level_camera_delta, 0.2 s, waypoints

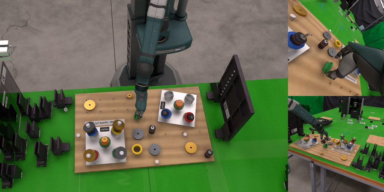R 54 1363 657, -10 100 1, -9 0 -100, 37, tips 15 10 125, 15 80 126, 6 44 73. Base. Camera 1448, 5 88 48, 100 -6 0

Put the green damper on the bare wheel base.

R499501500500500500501t500499500i500503500m500500501
